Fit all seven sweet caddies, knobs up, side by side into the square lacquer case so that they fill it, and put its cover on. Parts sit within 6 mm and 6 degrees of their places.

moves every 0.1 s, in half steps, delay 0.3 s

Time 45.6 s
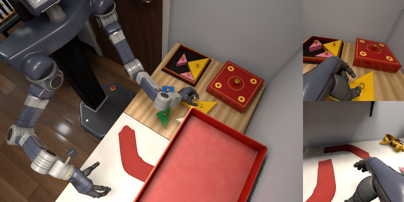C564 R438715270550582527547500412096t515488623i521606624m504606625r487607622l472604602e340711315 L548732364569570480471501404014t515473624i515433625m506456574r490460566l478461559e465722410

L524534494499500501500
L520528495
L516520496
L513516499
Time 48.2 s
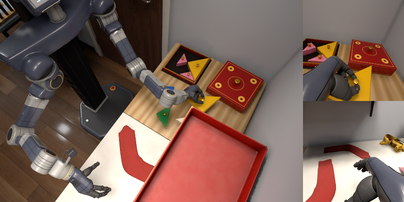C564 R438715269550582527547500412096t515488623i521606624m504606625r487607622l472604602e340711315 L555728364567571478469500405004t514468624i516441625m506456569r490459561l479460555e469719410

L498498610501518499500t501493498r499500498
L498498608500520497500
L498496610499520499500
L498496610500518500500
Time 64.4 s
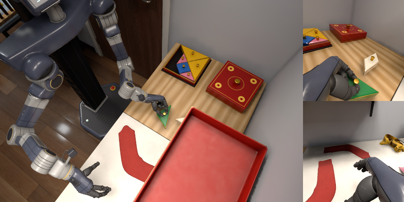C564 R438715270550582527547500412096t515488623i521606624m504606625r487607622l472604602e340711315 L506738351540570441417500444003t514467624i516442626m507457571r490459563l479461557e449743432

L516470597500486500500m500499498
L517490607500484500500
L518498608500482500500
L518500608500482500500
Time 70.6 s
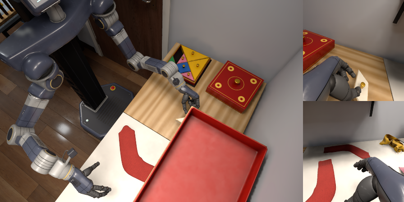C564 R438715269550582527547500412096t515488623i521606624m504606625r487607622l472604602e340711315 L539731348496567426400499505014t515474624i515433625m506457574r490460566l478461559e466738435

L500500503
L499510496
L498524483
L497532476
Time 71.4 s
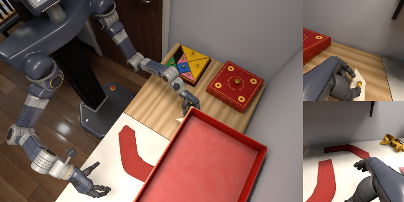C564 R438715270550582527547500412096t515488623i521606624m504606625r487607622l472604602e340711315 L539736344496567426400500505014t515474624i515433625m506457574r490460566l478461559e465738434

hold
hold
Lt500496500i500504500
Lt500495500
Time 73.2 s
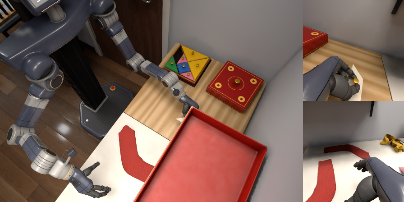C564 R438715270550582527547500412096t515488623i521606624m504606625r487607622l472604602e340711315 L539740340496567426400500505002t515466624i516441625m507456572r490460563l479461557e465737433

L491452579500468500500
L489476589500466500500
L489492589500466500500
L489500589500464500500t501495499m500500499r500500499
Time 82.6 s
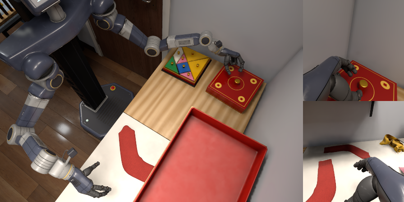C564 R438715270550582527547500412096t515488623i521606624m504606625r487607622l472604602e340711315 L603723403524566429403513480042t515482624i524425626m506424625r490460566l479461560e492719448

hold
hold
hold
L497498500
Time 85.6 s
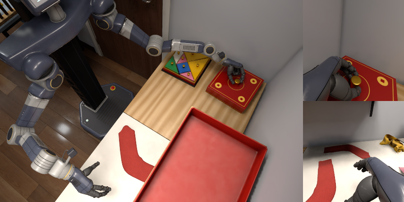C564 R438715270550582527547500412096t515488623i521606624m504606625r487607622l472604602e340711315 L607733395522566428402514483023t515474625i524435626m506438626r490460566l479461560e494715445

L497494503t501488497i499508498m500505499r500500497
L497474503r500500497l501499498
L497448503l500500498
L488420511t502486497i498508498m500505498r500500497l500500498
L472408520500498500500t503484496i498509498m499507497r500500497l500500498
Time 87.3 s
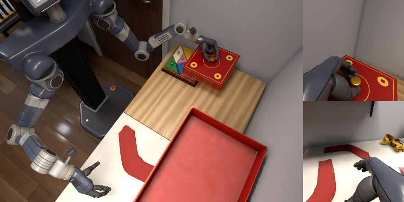C564 R438715270550582527547500412096t515488623i521606624m504606625r487607622l472604602e340711315 L569713419528566430404514474018t514471624i524437626m506439625r490458556l478458551e473738454

hold
hold
hold
hold
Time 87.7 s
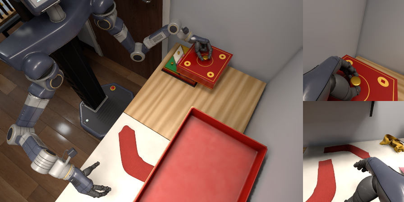C564 R438715270550582527547500412096t515488623i521606624m504606625r487607622l472604602e340711315 L564716423529566431405514474018t515471624i524437626m506439625r490457556l478458551e467742456

L478498515501498501500
L459498529
L447498537501498501500
L445500537501498501500
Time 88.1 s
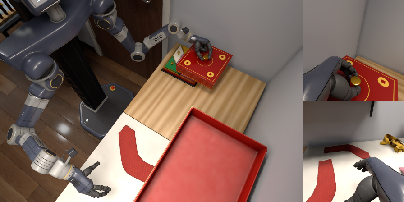C564 R438715270550582527547500412096t515488623i521606624m504606625r487607622l472604602e340711315 L564716423529566431405514474019t515471624i524437626m506438625r490457556l478458551e467741456

L445500537500498503500
L447502537500498503500
L455510534501498501500
L466520526
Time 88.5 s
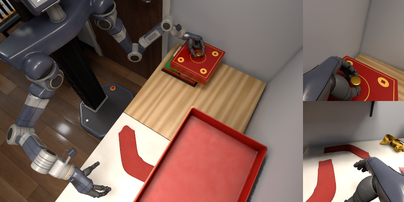C564 R438715270550582527547500412096t515488623i521606624m504606625r487607622l472604602e340711315 L555717429529567432405513472019t515471624i524437626m506438625r490457556l478458551e461745457

L481528515
L493532507
L499530501
L499524501
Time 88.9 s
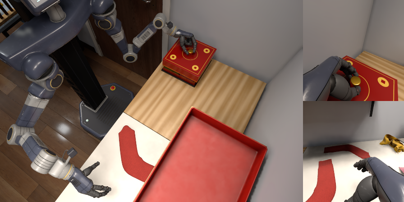C564 R438715270550582527547500412096t515488623i521606624m504606625r487607622l472604602e340711315 L544719436530568433405512470019t515471624i524437626m506438625r490457556l478458551e453747459

L499522501500498500500
L499522501
L499522501
L500518503
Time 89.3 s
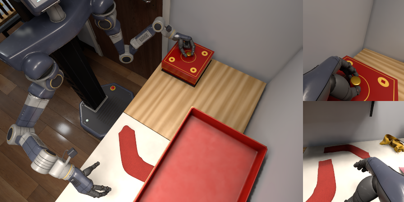C564 R438715270550582527547500412096t515488623i521606624m504606625r487607622l472604602e340711315 L543726437530568433405512471019t515471624i524437626m506438625r490457556l478458551e446749459

L500510503
hold
hold
L499500501t501491498i499505499m500503499
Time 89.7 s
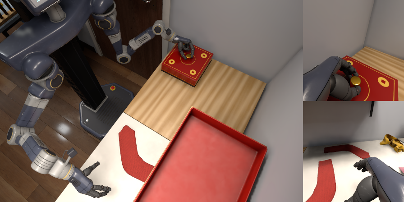C564 R438715270550582527547500412096t515488623i521606624m504606625r487607622l472604602e340711315 L543731437530568433405512470019t515471624i524437626m506438625r490457556l478458551e442750458

Lt499500500i500501500m500501500
Lt500502500i500499500m500499500
Lt500503500i500497500m500497500
L499502501t500504500i500496500m500496500
Lt500507500i500492500m500491500r500501502l500501501
Lt500508500i500491500m500489500r500503503l500501504
Lt501506500r500502506l500501503
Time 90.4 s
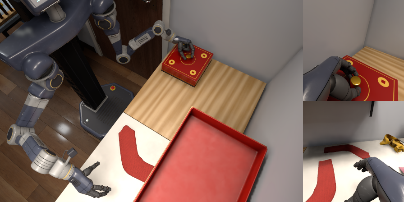C564 R438715270550582527547500412096t515488623i521606624m504606625r487607622l472604602e340711315 L543731437530568433405512470024t514474625i524434626m506436625r490457556l478458551e442750458

Lr500501504l501501505
Lt500501500i500499499m501499500l500500503
Lr500500502l500500503
Lr500500502l500500502
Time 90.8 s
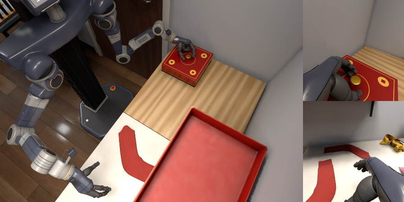C564 R438715270550582527547500412096t515488623i521606624m504606625r487607622l472604602e340711315 L543731437530568433405512470041t515482625i524425626m506425625r490460560l478460554e442750458

L499488501
L499470501r500500502
L498448504r500500502l501500501
L497432511r500500502
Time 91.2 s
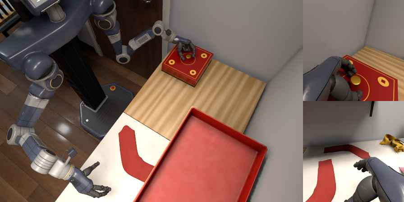C564 R438715270550582527547500412096t515488623i521606624m504606625r487607622l472604602e340711315 L543731437530568433405512470042t515482625i524425625m507425625r490459563l478460558e442750458

L494422520r500500502
L488424528l500501501
L486438532
L488456528e539484516
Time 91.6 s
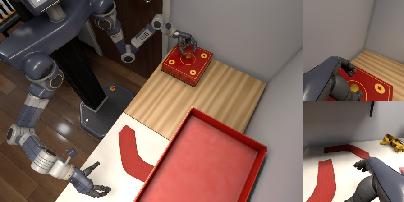C564 R438715270550582527547500412096t515488623i521606624m504606625r487607622l472604602e340711315 L542719438530568433406512470043t515482625i524425625m507425625r490459565l479460559e450748458

L491472519
hold
hold
hold
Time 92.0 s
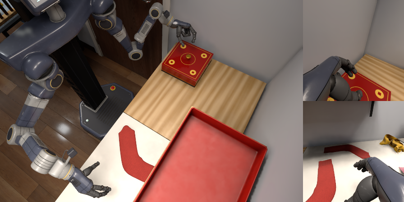C564 R438715270550582527547500412096t515488623i521606624m504606625r487607622l472604602e340711315 L540707444530568433406512469043t515482625i524425625m507425625r490460566l478461560e462744461

hold
hold
hold
hold
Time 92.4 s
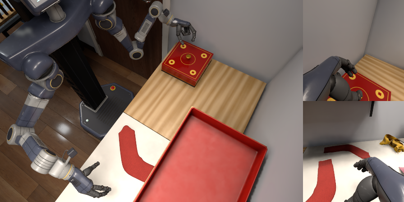C564 R438715270550582527547500412096t515488623i521606624m504606625r487607622l472604602e340711315 L540706444530568433405512470043t515482625i524425625m507425625r490460566l478461560e463744461

hold
hold
hold
hold
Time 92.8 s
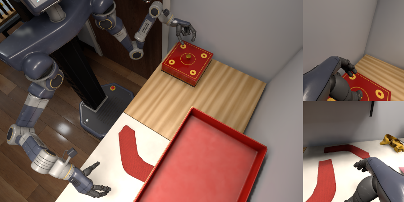C564 R438715270550582527547500412096t515488623i521606624m504606625r487607622l472604602e340711315 L540706444530568433405512470043t515482625i524425625m507425625r490460566l478461560e463744461

L500498503
done
